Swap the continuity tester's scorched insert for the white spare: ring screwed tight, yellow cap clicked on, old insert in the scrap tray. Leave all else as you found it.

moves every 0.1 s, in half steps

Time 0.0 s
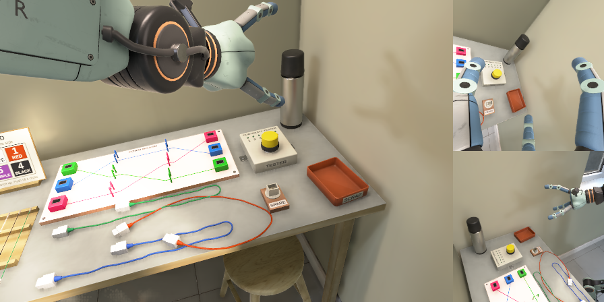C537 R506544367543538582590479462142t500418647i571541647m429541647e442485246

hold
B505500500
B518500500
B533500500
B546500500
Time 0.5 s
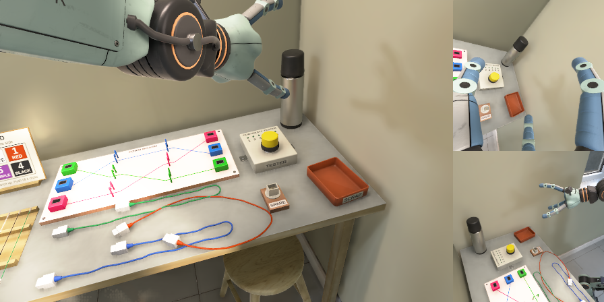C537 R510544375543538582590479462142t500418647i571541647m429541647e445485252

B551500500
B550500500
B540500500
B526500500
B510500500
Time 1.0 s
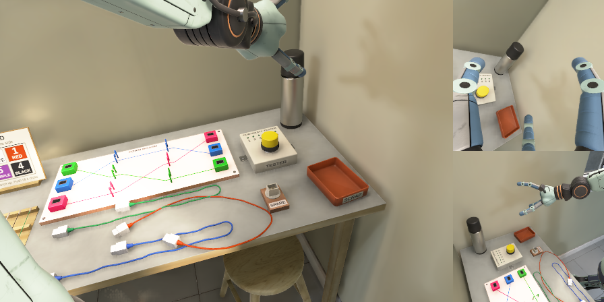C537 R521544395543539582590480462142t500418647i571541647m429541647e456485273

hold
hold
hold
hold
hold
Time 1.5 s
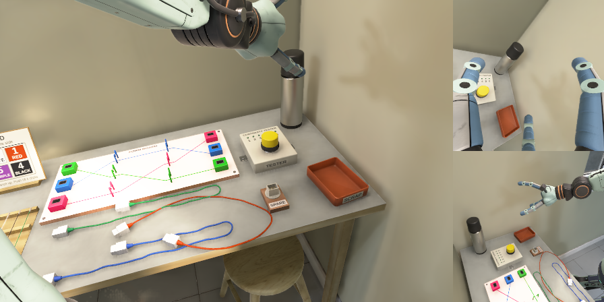C537 R520544394543538582590480462142t500418647i571541647m429541647e456485273

hold
R504518512491500505500t500507500i494497500m506497500
R510538527479500511500t500512500i490494500m510494500
R513550537474498516500t500511500i490494500m510494500
R511556539470498518500t500509499i491495499m509495499
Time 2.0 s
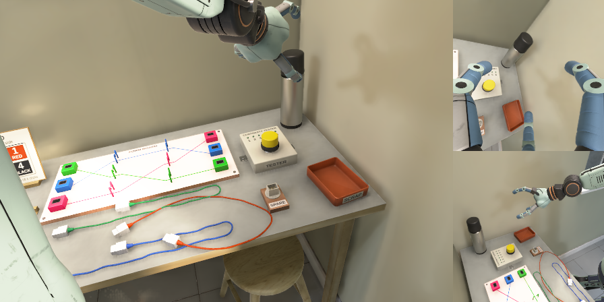C537 R522553400538554575592482466124t500430647i561535647m439535647e460486280

R509560539468500518500t500506500i491495500m509495500
R507560537468500516500t500505500i490495500m510495500
R507562537468498518500t500505500i490494500m510494500
R505564536468498518500t500507500i490494500m510494500
R503564536468500518500t500508500i490494500m510494500
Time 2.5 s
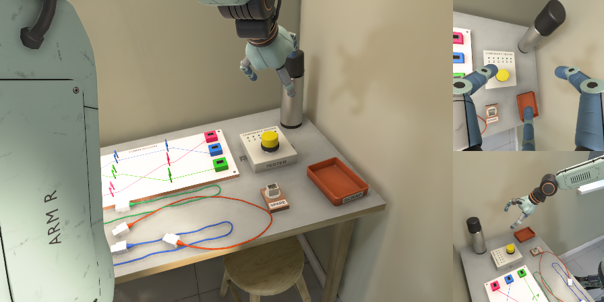C537 R524569409528578557595487471099t500438647i548528647m452528647e470492300

R500564534468500516500t500508500i490494500m510494500
R498566533468498516500t500508500i490494500m510494500
R498568529468498516500t500508500i496497500m504498500
R495568525466500517500t500509500i496498500m504498500
R493566521468500516500t500511500
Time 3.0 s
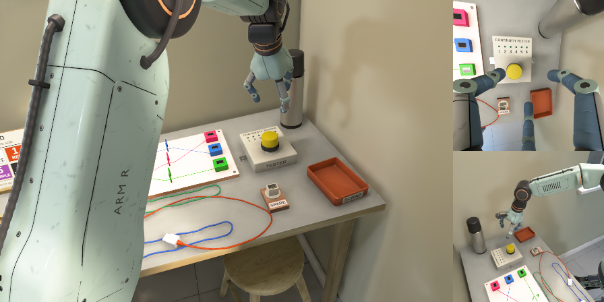C537 R522589417512596526596495474072t500452647i537521647m463521647e479506322

R490564515468500516500t500507499i488493497m512493497
R487560510468500516500t500504500i499499500m501499500
R486554504472498514500t500509499i490494498m510494498
R490540499479498509500t500501500i505503501m495503501
R494522497489500506500
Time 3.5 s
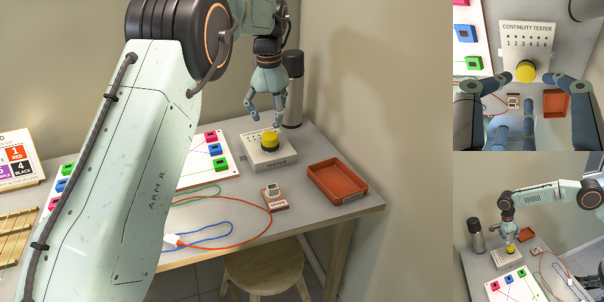C537 R519603418500600501597500476057t500461646i531518646m469518646e485524339

hold
hold
R502498500500500500500
hold
hold
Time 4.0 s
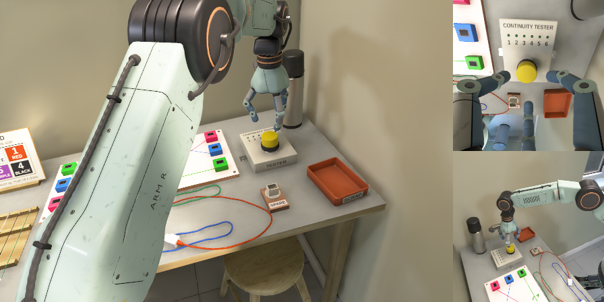C537 R519603418500600500597500475065t500459646i535520646m465520646e485525339

R496522499
R494544499
R496554501
R500556500t500505500i495497500m505497500
R500548498t500511500i490494500m510494500
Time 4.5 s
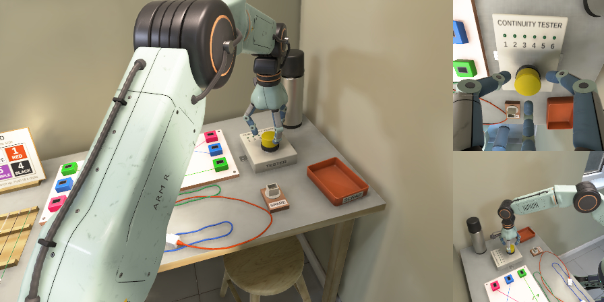C537 R518616418500600500597500475061t500461646i533519647m467519647e486527341

R500534498t500511500i490494500m510494500
R500518500t500511500i490494500m510494500
Rt500511500i490494500m510494500
Rt500499500m499500500
Rt500512495i485492493m516490492
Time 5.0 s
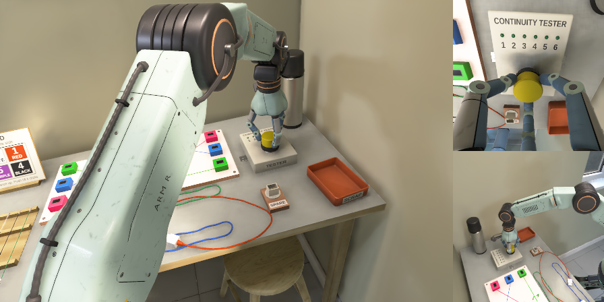C537 R518619418500600500597500475043t500470647i524514648m473515648e486529342

Rt500525488i471483481m531482481
Rt500534481i462478470m541477470
hold
Ri463479472
Rt500532483
Rm539476471
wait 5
R502500498
hold
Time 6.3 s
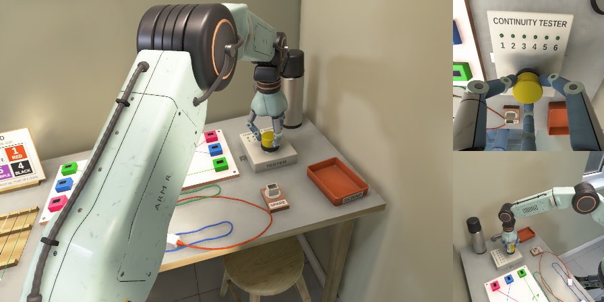C537 R518619418500600500597500475039t500472646i522513646m475515646e486529342

hold
R500492500
R500486500
R500482498
R500478500
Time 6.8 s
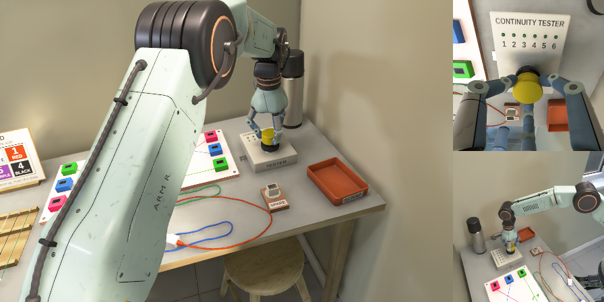C537 R518616417500600500597500475039t500472646i522513646m475515646e486528341

R500468500m538475472
R501460496
R507470479498498500500
R517486457498496500500
R526504438500496500500
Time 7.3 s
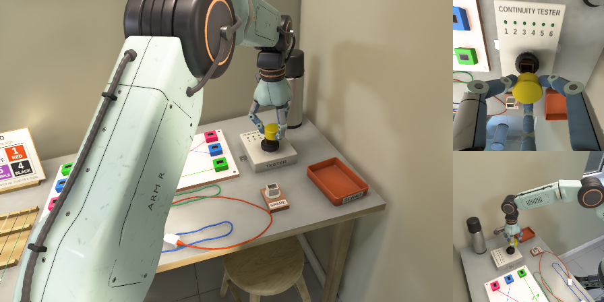C537 R521610411500600500597500477039t500472646i522513646m475514646e486522337

R528518424500494500500
R530536419500494500500
R528552426500496500500
R521564447498496500500
R514568466498494500500
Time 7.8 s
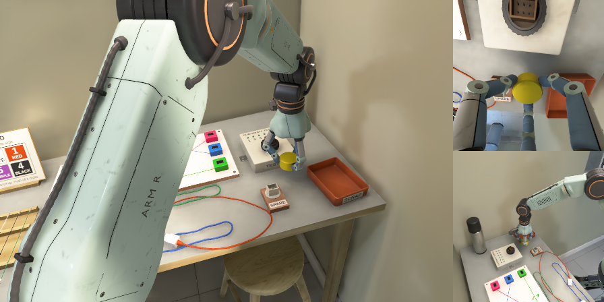C537 R528623393500600500598500482039t500472646i522513646m475514646e489515329

R506558485
R501542496
R500522498
R500508500500498500500
R500500500
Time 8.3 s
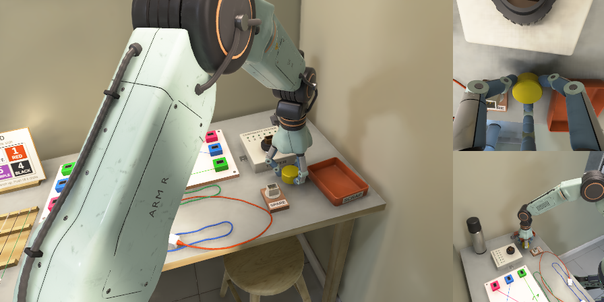C537 R529630391500600500599500484039t500472646i522513646m475514646e491519331

hold
R500502500
R500514500
R500526500
R500522500502500498500
R500512500t500525489i471482481m531480481
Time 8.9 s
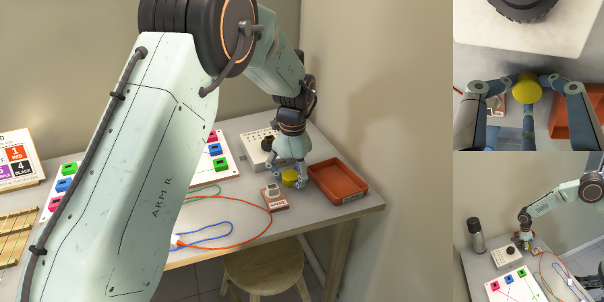C537 R529634391500600500599500484039t500472646i522513646m475514646e492520332

R500504500500500500500t500509497i489493496m512492496
Rt500499500i501500500m499500500
Rt500497500i502501500m498501500
Rt500495500i504502500m496502500
Rt500491500i510506500m493504500
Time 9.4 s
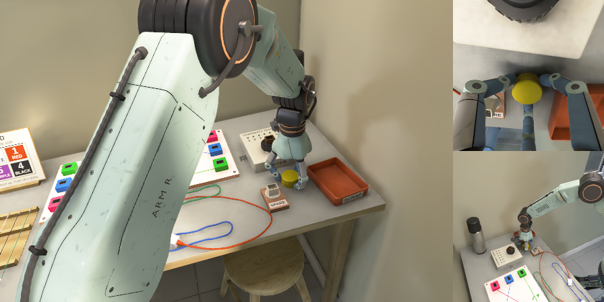C537 R529635391500600500599500484046t500468646i525515646m472516646e492521333

Rt500491500i510506500m493504500
Rt500496500i507504500m496503500
R500496500i503501500m499501500
R500480500t500501501
R500460500500502500500t500499501i501500500m499501500
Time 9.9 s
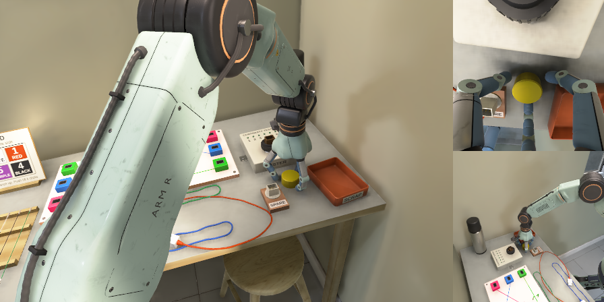C537 R529633391500600500599500484061t500462646i534520646m466520646e491520332

R498446502500510500500
R497442506500518500500
R490444513500526500500t500499500
R483452524500530500500
R477458539500534500500
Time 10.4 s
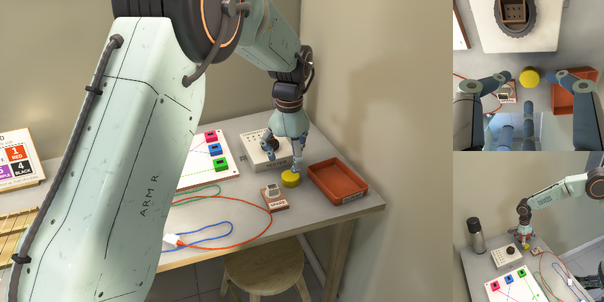C537 R526619394500600500594500466064t500460647i534520646m465520646e488514329

R472466550498536500500
R473476558498534500500
R476484560500534500500
R481492555500534500500
R484500550500534500500
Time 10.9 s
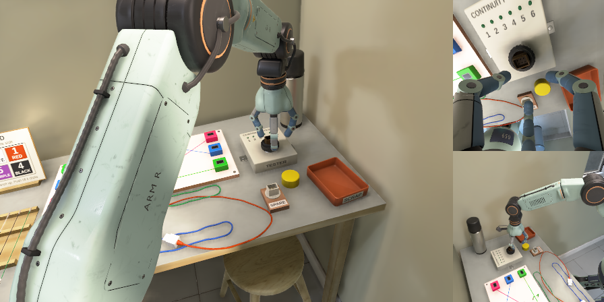C537 R520612409500600499578499437064t500460647i534520646m465520646e486520336

R490506544502534500500
R493510535502534500500
R497520521500534500500
R501530510500534500500
R502534502500534500500
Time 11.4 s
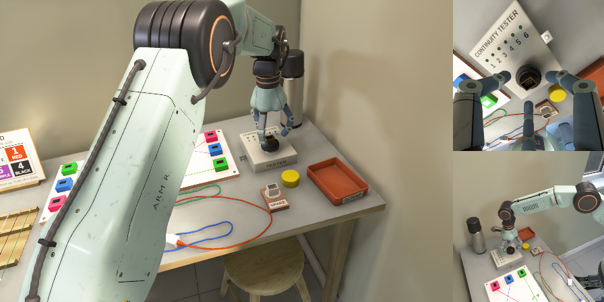C537 R518617417500600499553499415064t500460647i534520646m465520646e486528342

R500534500500534500500
R500530500500534500500
R500524500502536500500
R500512498500544498500
R500502500500550498500
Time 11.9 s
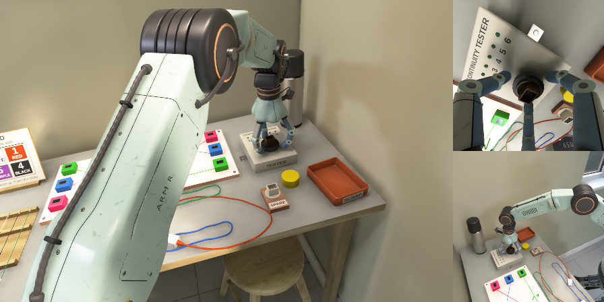C537 R518623417500600500520500402064t500460647i534520646m465520646e486530343

R500500502500554500500
R500500500500552500500t500507500i495497500m505497500
R500500500500534500500t500513500i490494500m510494500
R500498500500514500500t500513500i490494500m510494500
Rt500513500i490494500m510494500
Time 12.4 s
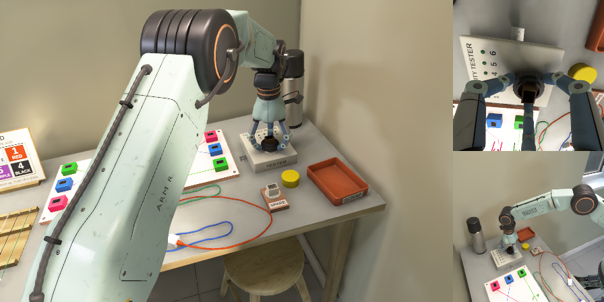C537 R518623417500600500484500401048t500468648i528516647m472516647e487530343

R500500498500502500500t500503499i498499500m501499500
Rt500515493i483490492m517490492
Rt500528486i468482481m531481481
Rt500537480i459477471m540477472
Rt500536481m539477473
Ri461478473
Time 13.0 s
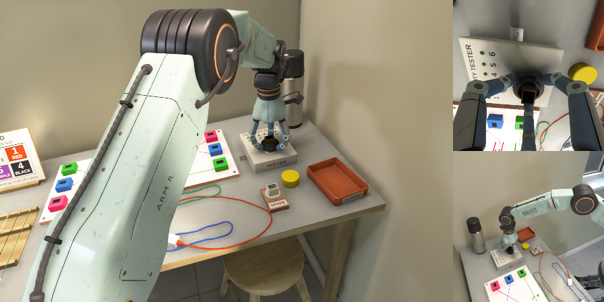C537 R518624417500600500482500402044t500470647i526515646m474516646e487530343

hold
hold
R500498500500452500500
R500498500500406500500
R500498498500392500500t500534482i464474473m540480473
R498498498500388500500
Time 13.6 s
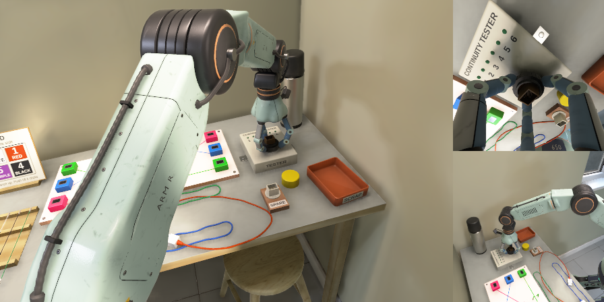C537 R518624417500600500546500411044t500470646i524517646m472513646e486530343

R500498498500390500500i465472473m541481473
R500498498500388502500
R500498500500390502500
R500498500502392500500
R500498500502392500500
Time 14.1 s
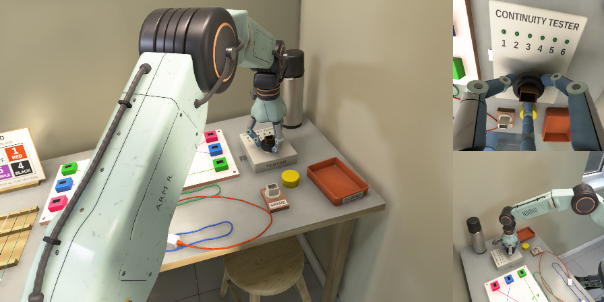C537 R518623417501600500600499495044t500470646i525516646m473514646e486530343

R500498500500392502500
R500498500500390502500
R500498500500388500500
R500498500500390500500
R500498500500390500500
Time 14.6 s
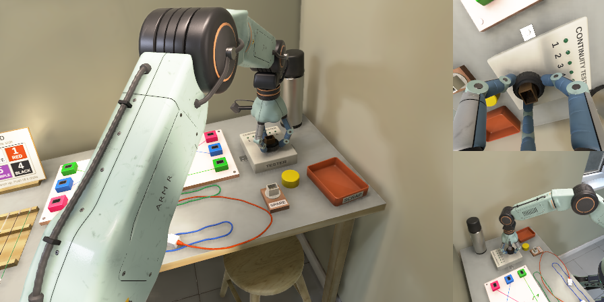C537 R518623417500600500555500584044t500470646i525516646m473514646e486530343

R500498500500390502500
R500498500500390502500i464473473m540481474
R500498500500392500500
R500498500500390500500
R500498500500388500500
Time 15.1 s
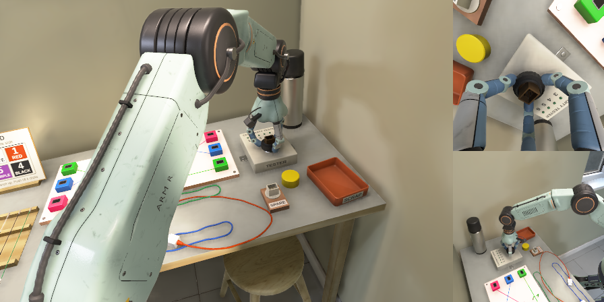C537 R518623417500600500465500594044t500470646i526516646m474515646e487530343

R500498500500390500500
R498498500500390502500
R498498500500388502500
R498498500500392500500
R498498498500390500500
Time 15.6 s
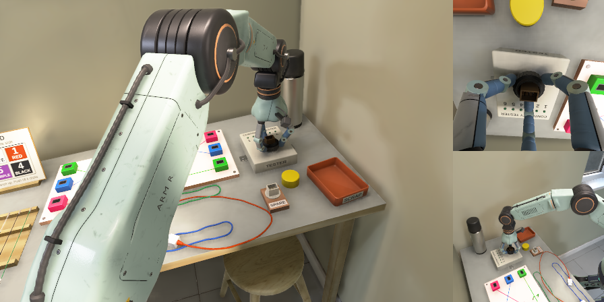C537 R518623418500600500400500507044t500470646i527515646m475515646e487530343

R500498498500388500500
R500498498500388500500
R500498498500390502500
R500498498500398502500t500527488i469479482m530483483
R500498498500438500500t500510497i489492496m511494496
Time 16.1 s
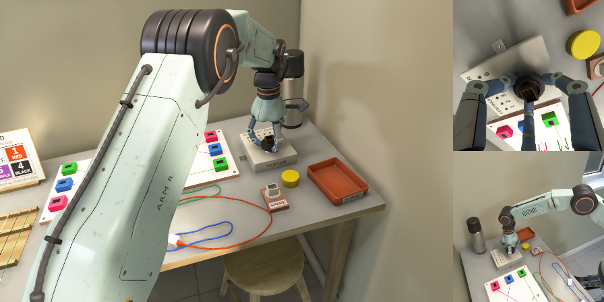C537 R518623418500600500439500421044t500470647i527516647m475515646e487530343

R502498498500478500500t500499500i501500500m499500500
Rt500497500i502501500m498502500
Rt500496500i504502500m497503500
R500500500t500493500i506503500m494504500
Rm494504500
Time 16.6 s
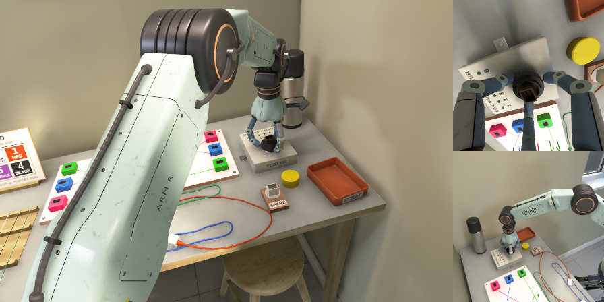C537 R518623417500600500442499419057t500463647i532518647m469519646e487530343

Rt500496500i503502500m496502500
Rt500499500
Rm500499500
R500500500500508500500t500499500i501501500m499500500
R500500500500546500500
R500500500500586500500
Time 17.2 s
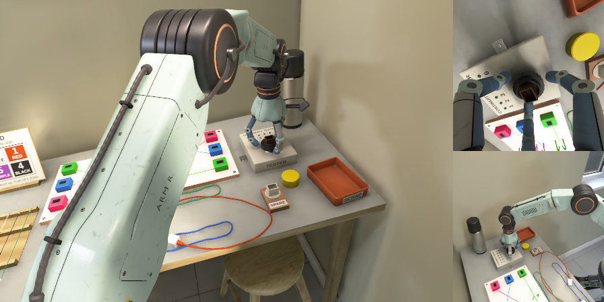C537 R518623417500600500436499423063t500460647i534520647m466520646e487530343

R500500500500606498500
R500500500500610498500
R500500500500608500500
R500500500500608500500
R500500500500608500500
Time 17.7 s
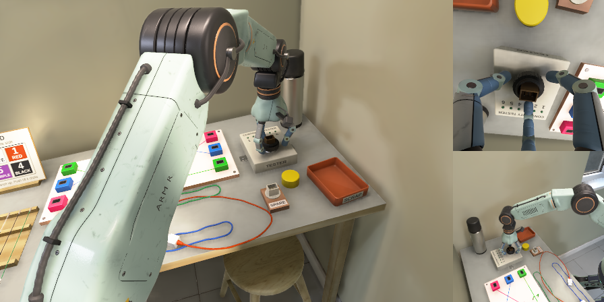C537 R518623417500600500402500521064t500460647i535520647m466520646e486530343

R500500500500610500500
R500500500498610500500
R500500500498608500500
R500500500500610500500
R500500500500610500500
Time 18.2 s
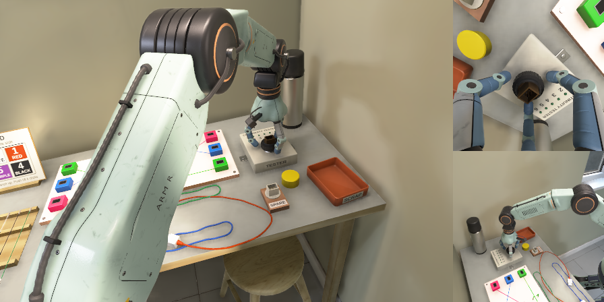C537 R518623417500600500469500595064t500460647i535520647m466520646e486530343

R500500500500608500500
R500500500500610500500
R500500500500608500500
R500500500498610500500
R500500500498610500500
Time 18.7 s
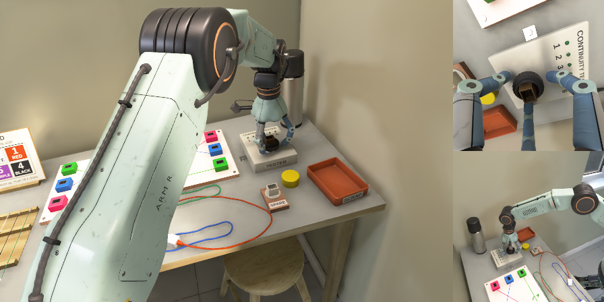C537 R518623417500600500558500581064t500460647i535520647m466520646e487530343

R500500500500608498500
R500500500500608498500
R500500500500610500500
R500500500500608500500
R500500500500610500500
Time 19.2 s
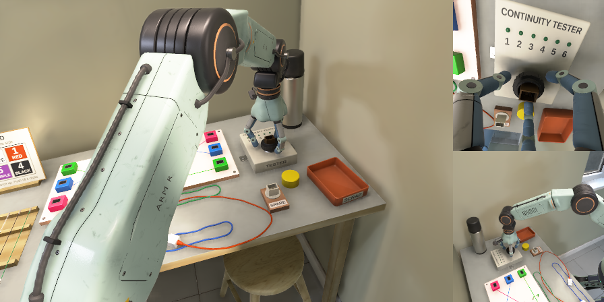C537 R518623417500600500598500482064t500460647i535520647m466520646e486530343

R500500500500610498500
R502500500500608498500
R500500500500608500500
R500500500500608500500
R500500500500610500500
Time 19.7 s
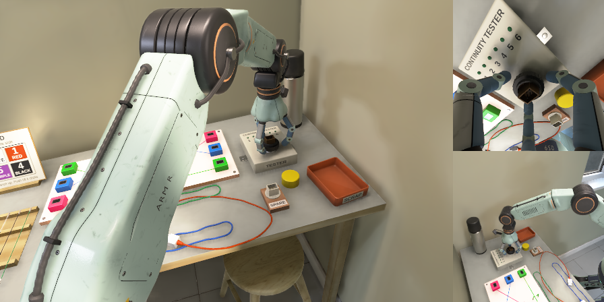C537 R518623417500600500544500410064t500460647i535520647m466520646e486530343

R500500500500602500500t500506500i495497500m504498500
R500500500500568500500
R500500500498526500500m504497500
R500500500498506500500t500506500i495497500m504497500
Rt500506500i495497500m504497500
